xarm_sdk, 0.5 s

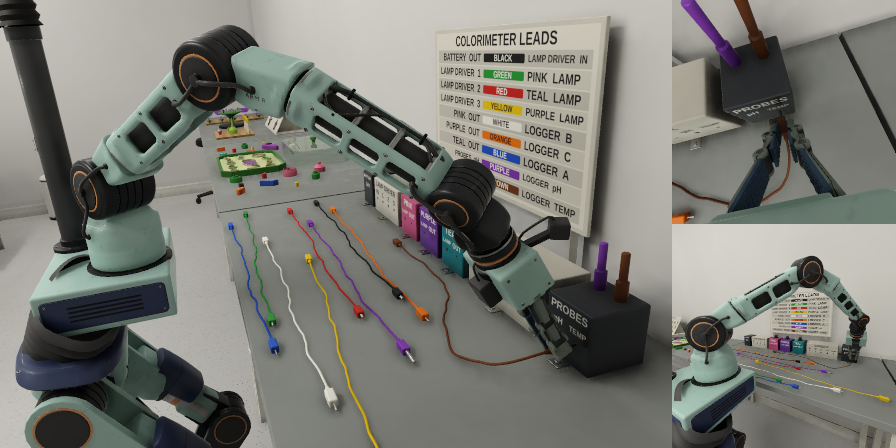R 615 -434 839, 52 -1 -85, -2 -100 0, 13. Base. Camera 161 -967 1266, 25 91 -33, 95 -29 -7
arm.set_servo_cartesian([614.6, -434.4, 839.2, 180.0, -31.3, -1.1])
arm.set_gripper_position(78)
base.move(0.0, 0.0, 0.0)

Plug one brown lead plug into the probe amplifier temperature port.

arm.set_servo_cartesian([625.0, -434.5, 838.8, 179.9, -31.4, -1.1])
arm.set_gripper_position(0)
